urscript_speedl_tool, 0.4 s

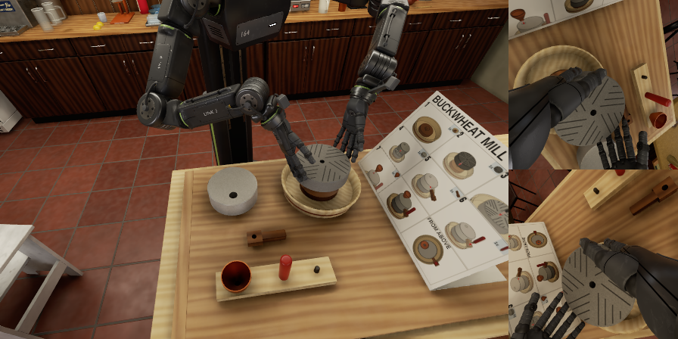R 145 418 475, 95 28 15, -15 81 -57, 41, tips 58 73 73, 28 122 80, 5 133 81, -20 126 75, -41 104 69. L 202 408 488, -80 24 -55, -37 -92 13, 41, tips 58 -74 73, 29 -123 78, 5 -133 80, -19 -126 76, -41 -103 70. Base. Camera 633, -2 73 69, 100 2 0

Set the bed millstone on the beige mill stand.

speedl(in_tool([0.003, 0.005, 0.003, 0.00, 0.00, 0.00]), a=5) # right
rq_move(172) # right
set_thumb([0.000, 0.000, 0.000]) # right
set_index([0.000, 0.000, 0.000]) # right
set_middle([0.000, 0.000, 0.000]) # right
set_ring([0.000, 0.000, 0.000]) # right
set_little([0.000, 0.000, 0.000]) # right
speedl(in_tool([0.004, -0.004, 0.000, 0.00, 0.00, 0.00]), a=5) # left
rq_move(170) # left
set_thumb([0.000, 0.000, 0.000]) # left
set_index([0.000, 0.000, 0.000]) # left
set_middle([-0.002, 0.002, 0.000]) # left
set_ring([0.000, 0.000, 0.000]) # left
set_little([0.000, 0.000, 0.000]) # left
set_base([-0.048, -0.083, 0.226])
